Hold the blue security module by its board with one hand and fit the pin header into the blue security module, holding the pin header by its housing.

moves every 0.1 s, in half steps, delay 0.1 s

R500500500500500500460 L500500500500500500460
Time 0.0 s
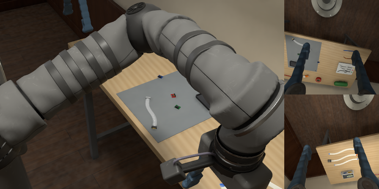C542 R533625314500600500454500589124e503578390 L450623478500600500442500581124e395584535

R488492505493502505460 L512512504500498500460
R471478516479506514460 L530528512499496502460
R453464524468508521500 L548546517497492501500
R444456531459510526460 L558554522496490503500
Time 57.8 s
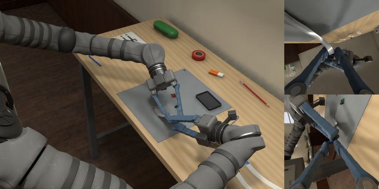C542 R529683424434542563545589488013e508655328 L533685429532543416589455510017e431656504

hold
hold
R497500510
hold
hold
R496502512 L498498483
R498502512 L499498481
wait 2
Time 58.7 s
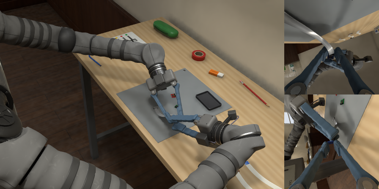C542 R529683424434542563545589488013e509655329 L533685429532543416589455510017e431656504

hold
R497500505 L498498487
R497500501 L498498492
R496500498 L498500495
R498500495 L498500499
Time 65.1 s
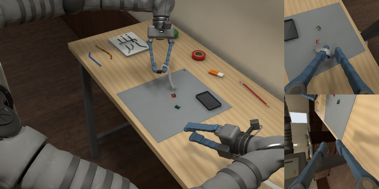C542 R540676409434542563545588489026e512647324 L521681489499580440400499500017e439621513

L500580530
L500552513
L500530504
L501516503503500499511
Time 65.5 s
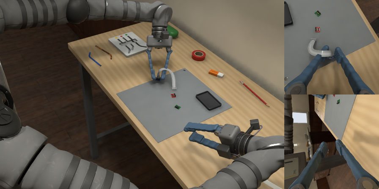C542 R540676409434542563545588489026e512646324 L521695495500580440400500501017e443627507

hold
L500504500
hold
hold
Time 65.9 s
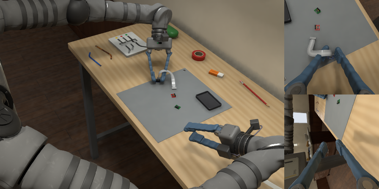C542 R540676409434541563545588489026e512646324 L521696495500581441400500501017e443627507

hold
hold
hold
L501498507499500497500
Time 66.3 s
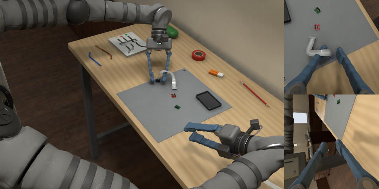C542 R540676409434541563545588489026e512646324 L521697495500581441400500501028e443628507

L500496516499500493500
L499494531499500488500
L500494543499500486500
L499492552501500482500
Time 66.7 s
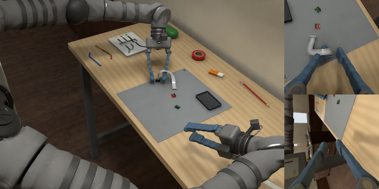C542 R540676409434541563545589489026e512646324 L520696497502581441400503501028e442627508

L500486559501500482522
L499464556500500484500
L500438550499500488532
L501404537
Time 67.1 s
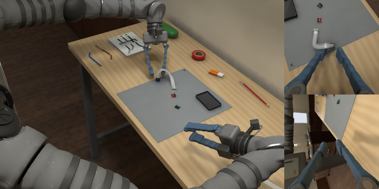C542 R540676409434541563545588489026e512647324 L520694505509580441401512501028e439627512

L500386525
L501406514
L499444506
hold
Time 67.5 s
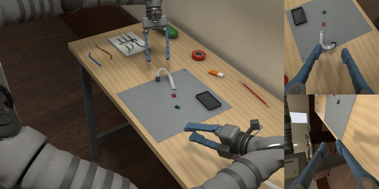C542 R540676409434541563545589489026e512647324 L521679510512580441401515501060e437619516

hold
hold
hold
hold
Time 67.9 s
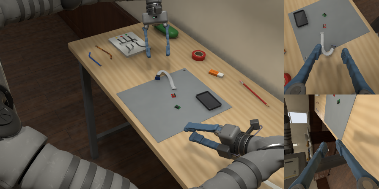C542 R540676409434541563545589489026e512646324 L520676511511580441401515501060e437618516

hold
hold
L500500500496466525470
L500500500491432550500
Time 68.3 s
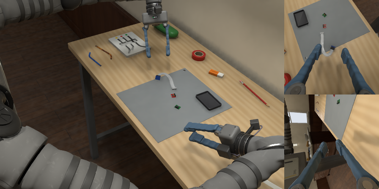C542 R540676409434541563545588489026e512646324 L520676511511580441401515501060e437618516

L500500500487406570500
L500500500485394578500
L500500500484390580500
L500500500483388582500
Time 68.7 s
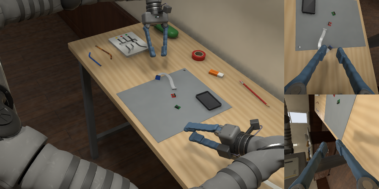C542 R540676409434541563545588489026e512646324 L520676511511580441409484462030e437618516

L500500500483388582500
L500500500483388582500
L500500500483390582500
L500500500483390582500
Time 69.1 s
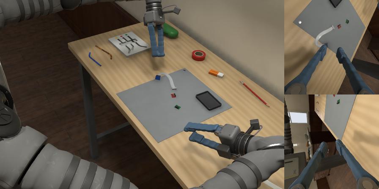C542 R540676409434541563545589489026e512646324 L520676511512580441461449423030e436618516

L500500500482388584500
L500500500482388584500
L500500500482388584500
L502502501487392579500
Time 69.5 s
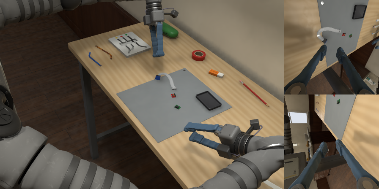C542 R540676409434541563545588489026e512646324 L520676511512580441533441427030e436618516

L502514496501414566500
L504528493515440551500
L503536490527462542500e515500485
L504538488533472536500e519498481
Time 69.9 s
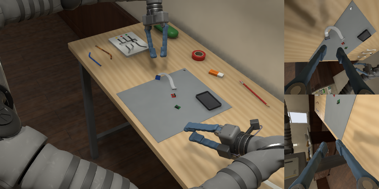C542 R540676409434542563545588489026e512646324 L521678510510582444582462458030e437617516

L504536488537474532500
L506538489538476530500
L506552489538476527500
L506564489535478523500
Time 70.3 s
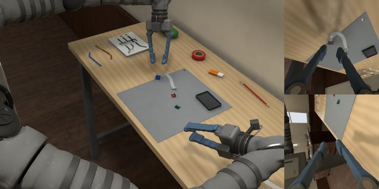C542 R540676409434542563545588489026e512646324 L521684509501592461593485466030e440617513

L502556492525484516500
hold
hold
hold
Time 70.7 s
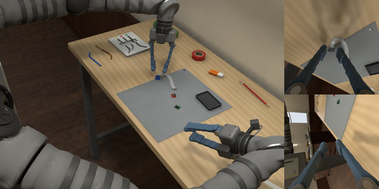C542 R540676409434542563545588489026e512646324 L522692507494597476597499474030e444619508

L500502500
hold
L500504500500500500496
L500514500
L500526500500502500500
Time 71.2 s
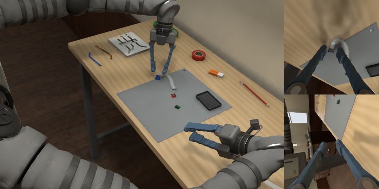C542 R540676409434541563545588489026e512646324 L522693507494597476597500475030e444619508

L500532500
L500530500
L500520500
hold
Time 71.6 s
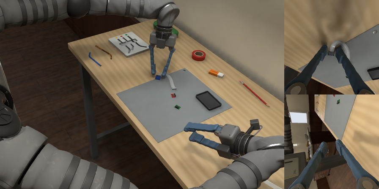C542 R540676409434542563545588489026e512646324 L522697507494597476597500474026e445621507

hold
hold
L500502500500500500483
hold
hold
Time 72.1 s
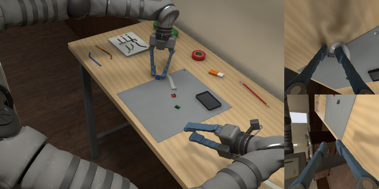C542 R540676409434541563545588489026e512646324 L522698507494597476597500474026e445622507

hold
hold
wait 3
L501492503505514498500
L503484506511530497500
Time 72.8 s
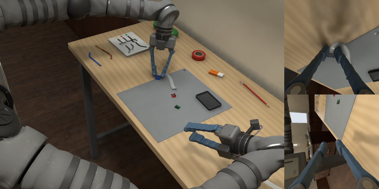C542 R540676409434541563545588489026e512646324 L522698507494597476597500474017e445622507

L505478507515542494500
L505476507517548493500
L502478508518548492500
L502482508516548491500
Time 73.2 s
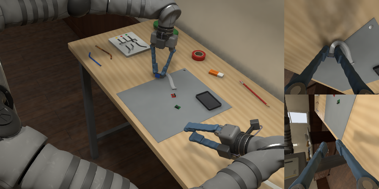C542 R540676409434541563545589489026e512646324 L522696508493598484590500457017e445619506

L504486509517548489500
L505488507517548486500
L505490507517546484500
L504488505517546482500
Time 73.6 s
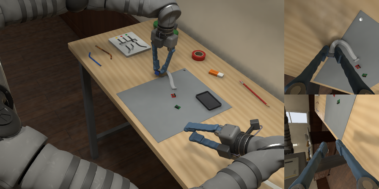C542 R540676409434541563545589489026e512646324 L523693509496600495576500435017e443616510

L503490504515544481500
L504488502514544478500
L504488502514544478500
L504488502513544475500
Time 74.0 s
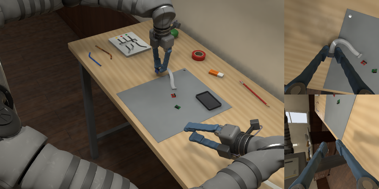C542 R540676409434541563545589489026e512647324 L523692510505600504558500419017e438614515

L504488500512544473500
L504488500511542472500
L503488499510542469500
L504486497510540469500
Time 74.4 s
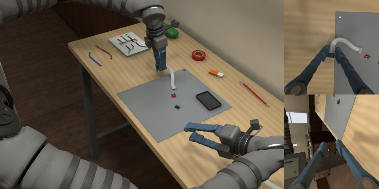C542 R540676409434541563545589489026e512647324 L524690510521598508537500407017e430613522

L502486496507540465500
L504486497506538464500
L502486496504538463500
L502486496502536462500
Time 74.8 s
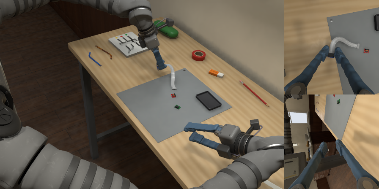C542 R540676409434541563545589489026e512647324 L525688510539592506516500401017e420616529

L503484495501536460500
L503486495500534459500
L503484495498534458500
L501484494495532459500
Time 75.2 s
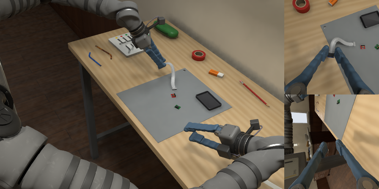C542 R540676409434541563545589489026e512647324 L525685509557582498497500400017e408620534

L501484494493532458500
L501484494492530457500
L499486493490528456500
L499486493488528455500
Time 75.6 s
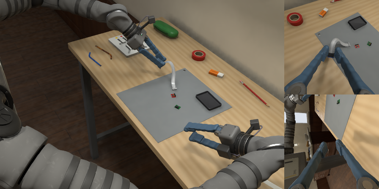C542 R540676409434541563545589489026e512647324 L525683508572568485480499402017e398626536

L500484496486526454500
L502484496485524456500
L504484497484522455500
L503484495482522454500
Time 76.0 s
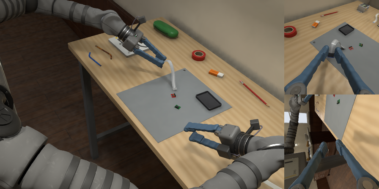C542 R540676409434541563545589489026e512647324 L525681507582548469465499406017e390634536

L501484494480522453500
L498482495477520454500
L498482495476518453500
L497486496475516457500
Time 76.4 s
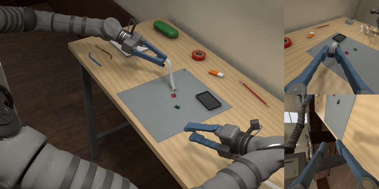C542 R540676409434541563545588489026e512647324 L526679506586525455454500411017e387652529

L489502512484512471500
L479520530494508490500
L473544538506504510500
L474560536514502524500
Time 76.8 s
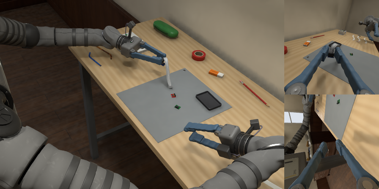C542 R540676409434541563545589489026e512647324 L525678507585505448448500415017e389663521

L478572532517500527500
L481574526516500525500
L487558520511500517500
hold
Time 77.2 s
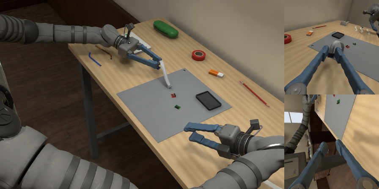C542 R540676409434542563545588489026e512646324 L521688512583519448447500415017e388660524

hold
hold
hold
hold
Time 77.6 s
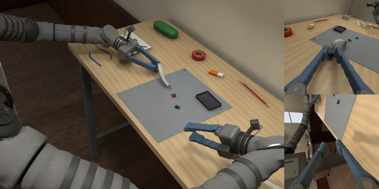C542 R540676409434542563545588489026e512646324 L520692514582524449447500415017e388659525

hold
hold
hold
hold
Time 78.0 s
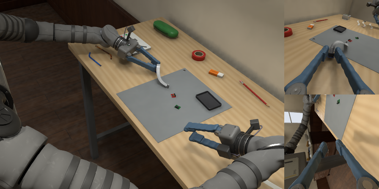C542 R540676409434541563545588489026e512646324 L520692514582524449447500415017e388659525

hold
hold
L500504500
L500508500
L500510500
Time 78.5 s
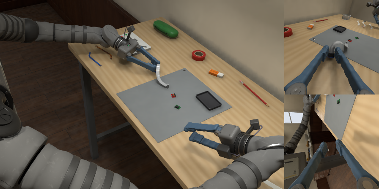C542 R540676409434541563545588489026e512646324 L520693514582524449447500415017e388659525

L500508500500500500513
hold
hold
hold
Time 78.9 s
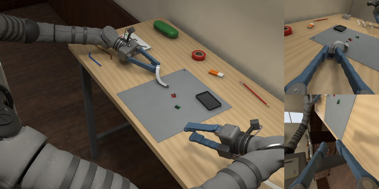C542 R540676409434541563545588489026e512646324 L520694514582524449447500415018e388659524

hold
hold
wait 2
L494502503504500505512
L486502509506500510500
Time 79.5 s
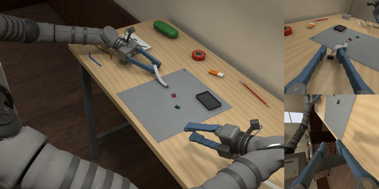C542 R540676409434541563545588489026e512646324 L520694514582524449447500415030e388659524

L473500517511500517500
L462496525514500524500
L452478531518500530500
L446460532520500534518
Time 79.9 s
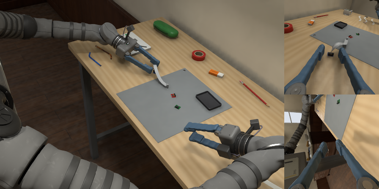C542 R540676409434541563545589489026e512646324 L517694516580532450447500415042e386655528

L452430531523500537500
L458410527523500537500
L469400520520500534500
L478406515516500529500
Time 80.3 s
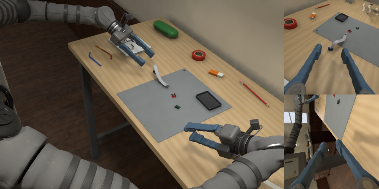C542 R540676409434541563545589489026e512646324 L510685520573552455447500415060e381639535

L488432509512500520500
hold
hold
hold
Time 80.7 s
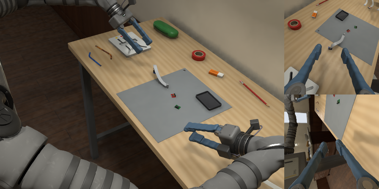C542 R540676409434541563545589489026e512646324 L507673522566564460447500415060e381628539

hold
L500498500
hold
hold
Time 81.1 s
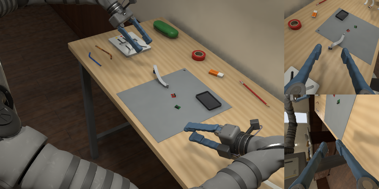C542 R540676409434541563545588489026e512646324 L507673522565564460447500415060e381628539

hold
hold
hold
hold
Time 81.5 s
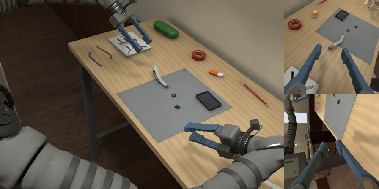C542 R540676409434541563545588489026e512646324 L507672522565564460447500415060e381628539

hold
hold
hold
hold
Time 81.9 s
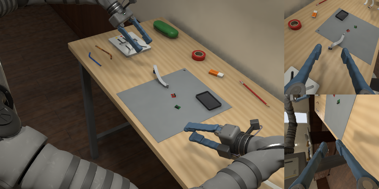C542 R540676409434541563545589489026e512646324 L507672522565564460447500415060e381628539

done
